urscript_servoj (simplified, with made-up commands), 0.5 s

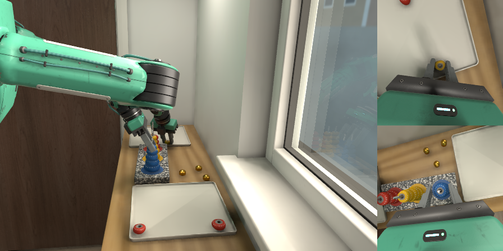R joints 79 5 -105 100 -132 88 115, 537 67 120, 48 -12 -87, -25 -97 0, 43. L joints 65 42 -91 81 47 -72 -79, 681 359 19, 27 32 -91, 77 -63 1, 26. Torso joints 697. Base. Camera 304 -922 516, 33 89 -30, 94 -34 2
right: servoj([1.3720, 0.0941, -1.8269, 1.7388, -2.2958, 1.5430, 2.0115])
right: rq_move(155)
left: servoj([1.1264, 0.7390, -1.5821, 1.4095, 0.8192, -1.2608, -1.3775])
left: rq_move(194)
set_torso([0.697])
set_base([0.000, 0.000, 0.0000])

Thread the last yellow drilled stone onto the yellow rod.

right: servoj([1.3971, 0.0980, -1.8016, 1.7692, -2.2683, 1.5740, 2.0120])
left: servoj([1.1442, 0.7542, -1.5736, 1.4447, 0.8294, -1.2902, -1.3776])
left: rq_move(214)
